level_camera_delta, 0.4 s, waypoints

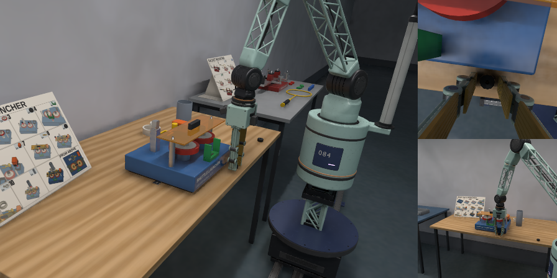R 158 548 1199, 1 100 0, 44 0 90, 43. Base. Camera 570, 3 36 93, 100 -9 0

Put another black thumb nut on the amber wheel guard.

R500500500500500500457 B500500500
